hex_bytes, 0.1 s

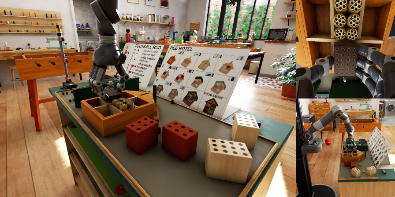R -147 200 592, -3 100 -2, -77 -3 -63, 48, tips 0 -37 176, 30 34 178, 0 34 178, -30 34 178. Camera 309, 0 36 93, 100 0 0

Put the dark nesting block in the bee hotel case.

800806834800800800C7E8007EF80D80080D80C80081A80D80080D80D
